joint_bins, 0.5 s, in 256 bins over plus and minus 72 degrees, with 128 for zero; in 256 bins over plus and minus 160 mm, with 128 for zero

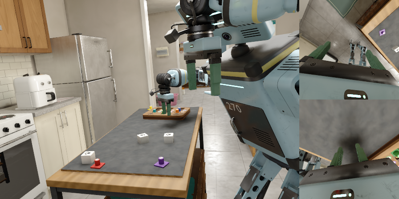R joints 123 107 -95 132 -90 93 10, 285 -475 940, 0 0 -100, 26 -97 0, 40. L joints -7 132 62 104 128 -98 50, 421 264 1189, 0 0 -100, 0 -100 0, 110. Torso joints 410. Base. Camera 691 778 1275, -23 -96 -18, -96 25 -10

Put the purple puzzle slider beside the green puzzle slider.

122 90 131 131 130 124 195 92 128 128 128 128 128 128 128 255 128 128 128 128
